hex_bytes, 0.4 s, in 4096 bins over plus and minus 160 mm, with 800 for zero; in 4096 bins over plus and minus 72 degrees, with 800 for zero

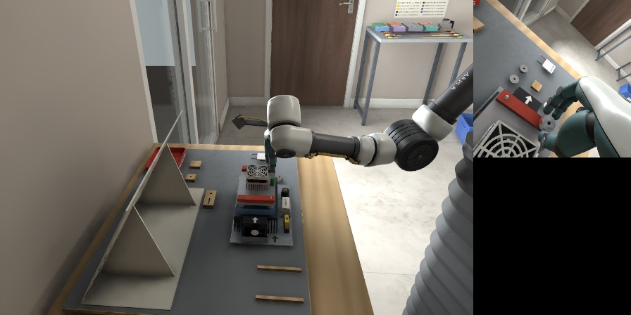R 85 513 810, 0 100 0, 3 0 100, 23, tips 15 28 124, 24 66 126, 6 66 125, -10 40 65, -22 40 59. Base. Camera 1466, -1 52 85, 100 2 0

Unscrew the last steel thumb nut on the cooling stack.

8087F880D8007FE7E5F9C8018358038007B38008007C280180080080080A7F3808800800800
